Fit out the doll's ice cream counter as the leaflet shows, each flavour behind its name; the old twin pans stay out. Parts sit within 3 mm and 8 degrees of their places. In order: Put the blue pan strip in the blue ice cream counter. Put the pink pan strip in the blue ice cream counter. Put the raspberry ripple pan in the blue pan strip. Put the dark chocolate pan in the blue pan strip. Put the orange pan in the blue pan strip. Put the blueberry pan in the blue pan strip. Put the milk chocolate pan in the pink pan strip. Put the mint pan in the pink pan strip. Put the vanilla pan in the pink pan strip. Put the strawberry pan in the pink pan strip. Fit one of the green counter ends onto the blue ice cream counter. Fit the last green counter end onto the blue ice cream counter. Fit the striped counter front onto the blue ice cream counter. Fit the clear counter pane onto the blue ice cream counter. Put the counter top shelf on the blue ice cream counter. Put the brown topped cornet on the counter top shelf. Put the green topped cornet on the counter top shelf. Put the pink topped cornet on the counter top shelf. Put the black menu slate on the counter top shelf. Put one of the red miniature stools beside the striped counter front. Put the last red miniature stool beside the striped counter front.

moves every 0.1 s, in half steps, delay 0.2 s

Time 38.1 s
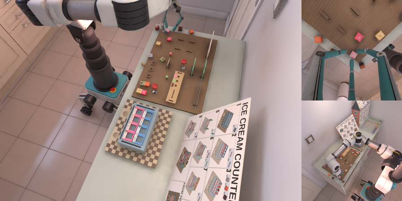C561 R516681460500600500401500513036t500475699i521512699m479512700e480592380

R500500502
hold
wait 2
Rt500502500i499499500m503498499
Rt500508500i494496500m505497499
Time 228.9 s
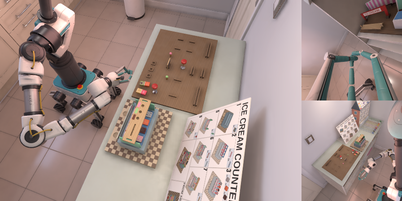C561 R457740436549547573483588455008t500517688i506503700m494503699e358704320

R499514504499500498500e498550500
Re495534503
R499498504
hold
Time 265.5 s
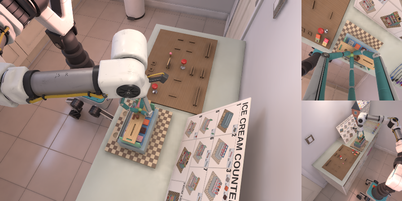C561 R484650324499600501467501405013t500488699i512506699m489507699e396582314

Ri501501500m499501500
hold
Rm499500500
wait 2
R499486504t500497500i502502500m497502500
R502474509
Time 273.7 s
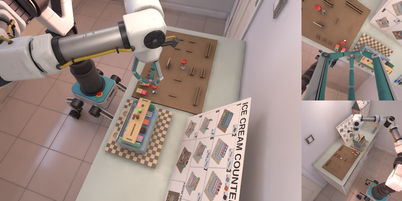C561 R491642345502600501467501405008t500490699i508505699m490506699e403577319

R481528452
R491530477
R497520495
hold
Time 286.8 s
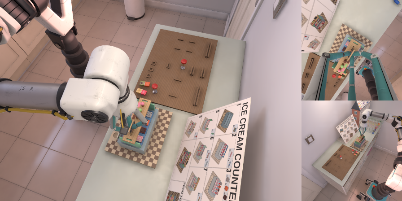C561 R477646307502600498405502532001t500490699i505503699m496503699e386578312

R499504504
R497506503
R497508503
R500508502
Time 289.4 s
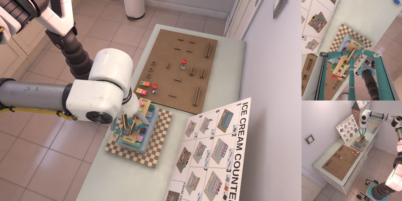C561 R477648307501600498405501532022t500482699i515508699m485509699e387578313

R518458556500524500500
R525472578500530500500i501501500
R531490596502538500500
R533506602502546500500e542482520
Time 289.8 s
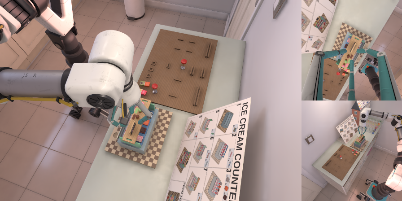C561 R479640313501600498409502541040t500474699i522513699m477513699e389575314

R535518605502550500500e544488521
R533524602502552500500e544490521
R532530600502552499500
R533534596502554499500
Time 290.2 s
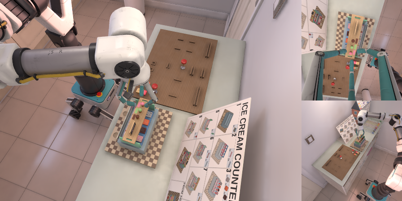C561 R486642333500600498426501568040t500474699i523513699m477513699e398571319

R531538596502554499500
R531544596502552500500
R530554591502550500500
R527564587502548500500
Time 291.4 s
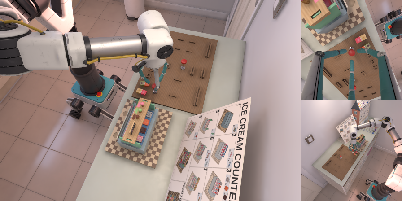C561 R497668364500600500481500598040t500474699i523513699m477513699e417575328

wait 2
R500506502
R500514502
R500518502
R500516502
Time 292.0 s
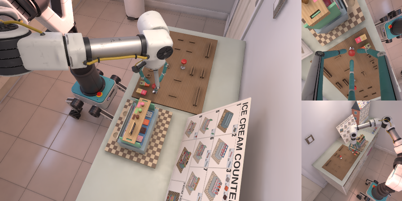C561 R497669363500600500481500598040t500474699i523513699m477513699e417575328

R499510504
hold
hold
hold
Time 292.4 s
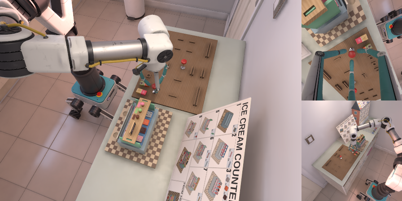C561 R497672363500600500481500598040t500474699i523513699m477513699e418577327

Rt500502500i498499500m502499500
Rt500508500i493496500m507496500
Rt500511500i490494500m510494500
Rt500504499i495497499m505497499
Rt500501500i499500500m501500500
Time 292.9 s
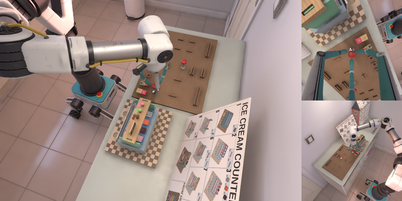C561 R497672364500600500481500598030t500479699i519511699m481511699e418577327

Rt500503500i496498499m504498499
Rt500508498i491495497m509495497
Rt500507498
Rt500507498i491494497m509495497
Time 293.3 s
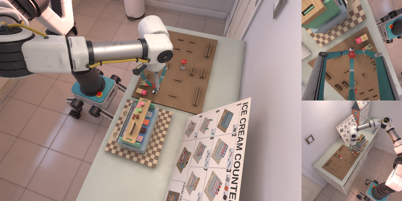C561 R497672364500600500481500598022t500483699i515509699m485509699e418577327

hold
hold
R498486501
R498470501
R498442501
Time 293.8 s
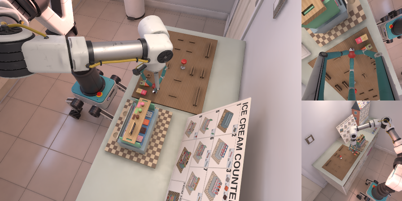C561 R497672364500600500481500598021t500483699i515509699m485509699e418577327

R494418499
R488392489
R480376479e462454497
R466372461
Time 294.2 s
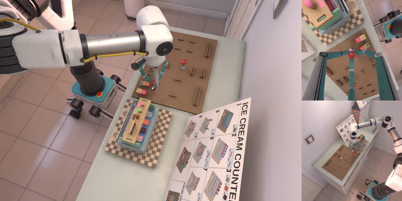C561 R496662363500600500481500598021t500483699i515509699m485509699e416573327

R453382446
R438408424
R425434408
R417462398500500500500
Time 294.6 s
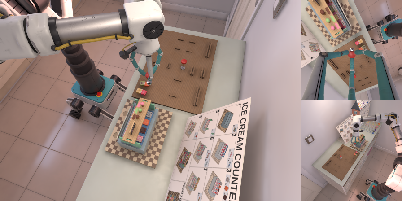C561 R490641355501600500481500598021t500483699i515509699m485509699e407566326

R413484393e400520455
R413506393
R416524396
R420546403
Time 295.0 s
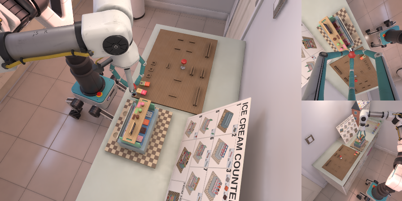C561 R476635337501600501481499598021t500483699i515509699m485509699e390567318

R427568411
R438592425e436576468
R450608441e449576473
R468612463e463562481
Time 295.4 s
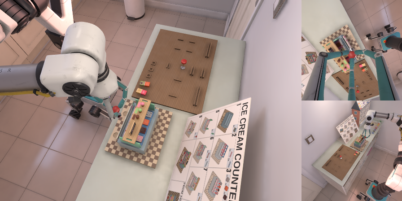C561 R461646318501600501481499598021t500483699i515509699m485509699e371578310

R482602479
R491576494
R496550499
R497524503499500498500
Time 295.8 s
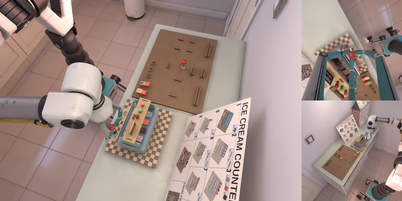C561 R457665312501600501481499598021t500483699i515509699m485509699e367587308

hold
hold
hold
hold
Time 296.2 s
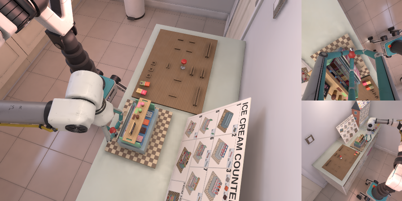C561 R456668312502600500481500598021t500483699i515509699m485509699e366588307

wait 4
R500500502
R500502502502500500500
R500502502
R500502502
R500504502
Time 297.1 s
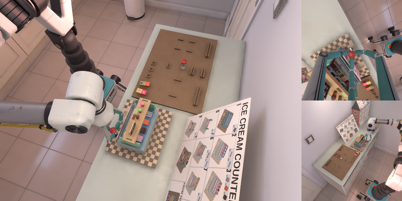C561 R457669312501600501481499598021t500483699i515509699m485509699e367589307

R499506504
R499506504
R499504504
hold
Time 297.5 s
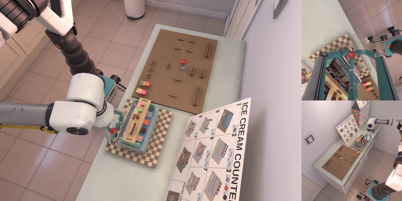C561 R457670312501600501481499598021t500483699i515509699m485509699e367589307

hold
hold
Rt500505498i494496498m507497498
Rt500502500i498499500m502499500
Rt500499500i501500500m499500500
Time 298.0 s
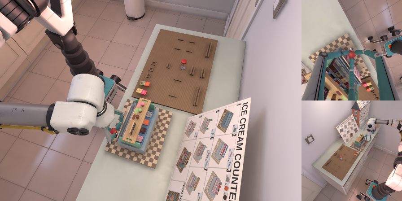C561 R457671312501600501481499598021t500483699i515509699m485509699e367589307

Rt500498500i501501500m499500500
Rt500498500i502501500m498501500
Rt500498500i502501500m498501500
Rt500497500i503501500m497502500
Rt500497500i502501500
Rt500497500i502501500m498501500
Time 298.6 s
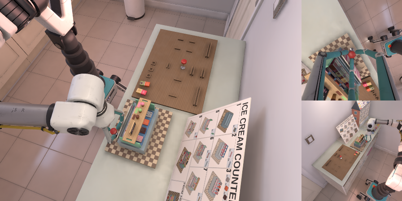C561 R457671312501600501481499598028t500480699i518511699m482510699e367589307

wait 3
R500484502
R499464504
R506432510
R514404520
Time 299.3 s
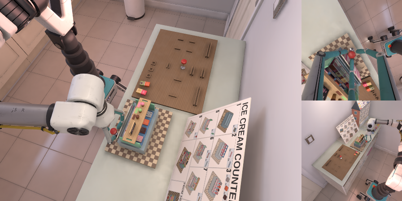C561 R457670312501600501481499598033t500477699i520512699m480511699e367589307

R533390541
R552392566
R573414589
R588440605e597446531
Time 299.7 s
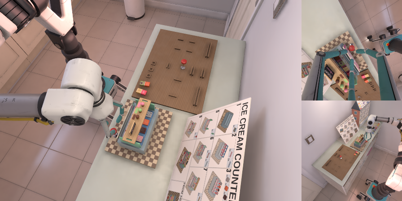C561 R459656315502600501481499598033t500477699i520512699m480511699e369585308

R596466615500500502500e610452539
R599486618
R599500618
R597512618
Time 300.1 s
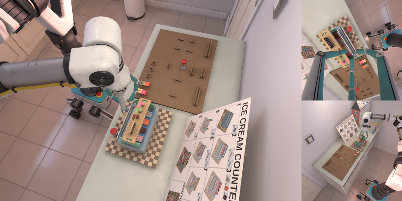C561 R476644334501600501481499598034t500477699i520512699m480511699e391573316

R597518618
R597522618
R597524618
R597526618e610508580
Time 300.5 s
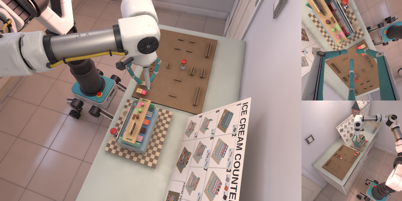C561 R493646354500600501481499598034t500477699i520512699m480511699e412572326

R597528618500500500500
R598532616
R596538615
R593546611
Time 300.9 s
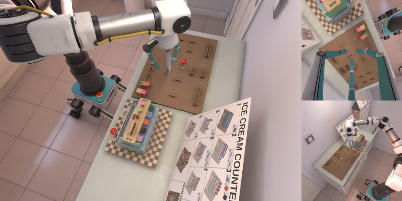C561 R511651374499600501481499598034t500477699i520512699m480511699e432574341

R580556597
R565562581
R541558553499500498500
R520546527
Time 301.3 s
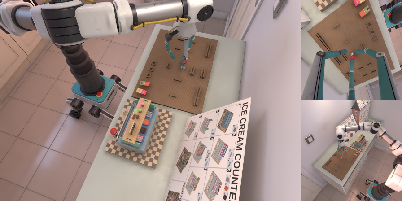C561 R527660392499600501481499598034t500477699i520512699m480511699e447582358

R506526510
hold
R498502501
hold
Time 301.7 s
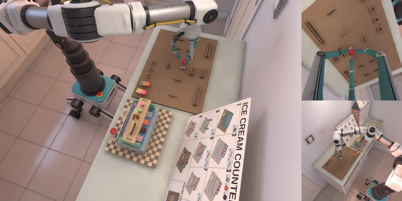C561 R531668397499600500481500598034t500477699i520512699m480511699e450585362

hold
R500506502t500497500i503501500m497502500
R500514502
R500520502
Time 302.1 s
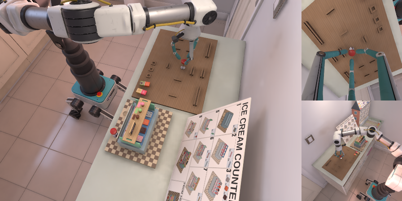C561 R531668397500600500481500598034t500477699i520512699m480511699e450585361

R499516504i501501500
R497510503
hold
hold
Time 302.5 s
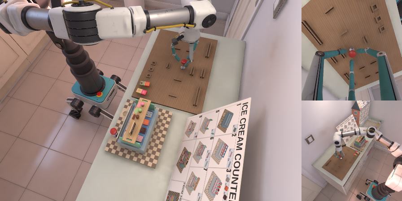C561 R532672397500600500481500598040t500474699i523513699m477513700e450587361

hold
Rt500502500i498499500m502499500
Rt500508500i493496500m507496500
Rt500503500i498499500m502499500
Rt500504499i493496498m507496498
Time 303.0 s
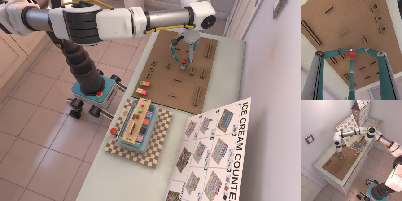C561 R531672397500600500481500598039t500474699i523513699m477513700e450587361

Rt500502500i498499500m502499500
Rt500504500i497498500m503498500
Rt500503501i498499501m502499501
Rt500504500i496498500m503498500
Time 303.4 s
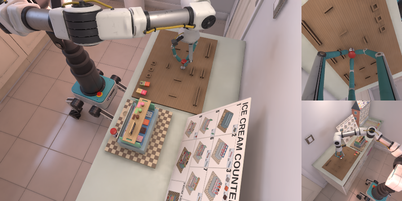C561 R531672397500600500481500598025t500480699i516509698m484509698e450587361

Rt500503499i496497499m504497499
Rt500505498i492495497m508495497
hold
Rt500507498i491495497m509495497
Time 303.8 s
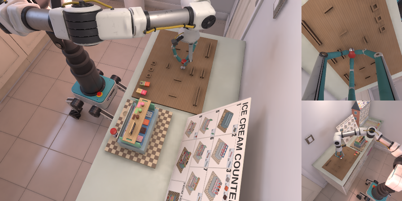C561 R531672397500600500481500598022t500483699i515509699m485508699e450587361

hold
hold
R498486501
R496470499
R482446488
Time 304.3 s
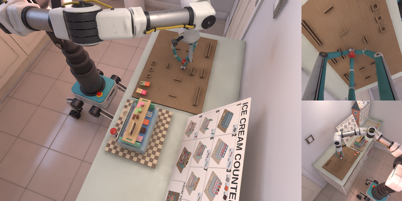C561 R531672397500600500481500598021t500483699i515509699m485508699e450587361

R465430473
R442420451
R424418432e430442422
R412422419
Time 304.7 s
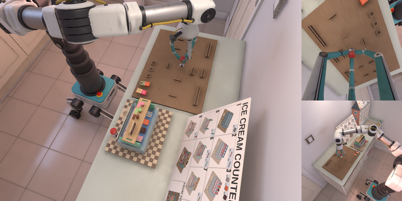C561 R526661393500600500481500598021t500483699i515509699m485508699e445580355

R407426416
R405434416501500502500
R403438415
R402440413
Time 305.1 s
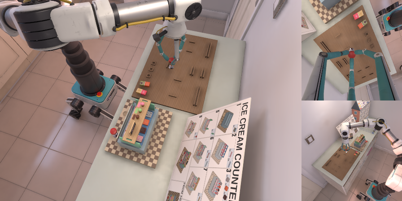C561 R513650380501600500481500598021t500483699i515509699m485508699e433573343

R400442412
R398450410e394488436
R398460410
R397476407
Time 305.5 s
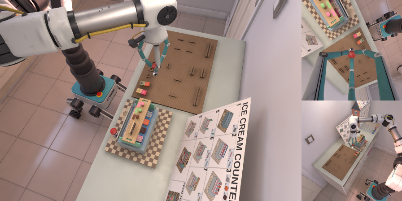C561 R495640364501600501481499598021t500483699i515509699m485508699e415568329

R397496407
R404526413
R413558424
R433592443e427554462
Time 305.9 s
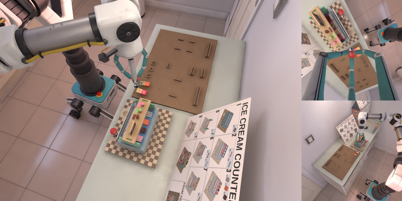C561 R475638345500600501481499598021t500483699i515509699m485508699e391571316

R452614460e449554471
R472618479e470550478
R485608492e487544485
R494580499500500500500e496530491
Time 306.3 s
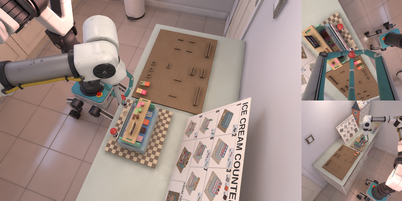C561 R465656336500600501481499598021t500483699i515509699m485508699e380580311

R498554501
R500526502
R497510503
hold
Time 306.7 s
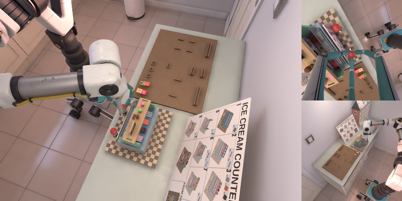C561 R465668336499600501481499598021t500483699i515509699m485508699e381584310

hold
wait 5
R500498502
R500500502
R500502502
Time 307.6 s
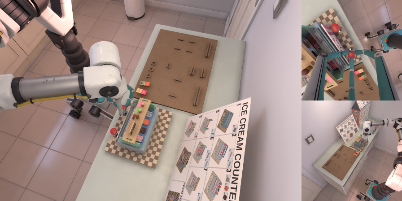C561 R465668336500600501481499598021t500483699i515509699m485508699e380584309

R499504504
R499504504i492494497
R499506504
R500506502
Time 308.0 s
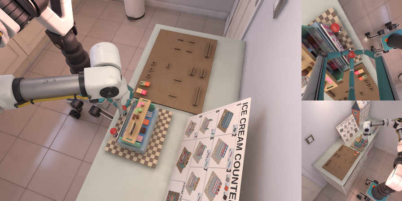C561 R465669336500600501481499598021t500483699i515509699m485508699e380584309

R500504502
hold
hold
hold
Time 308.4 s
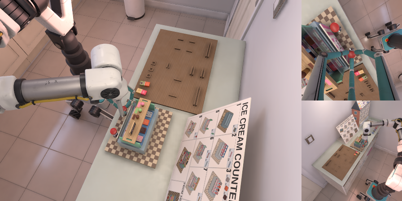C561 R465671335500600501481499598021t500483699i515508699m486508699e381585309

Rt500503499i495497499m504498499
Rt500499500i500500501m500500501
Ri501500500m499500500
Rt500498500i501501500m499501500
Rt500498500i502501499m498501499
Rt500497500i502501500m498501500
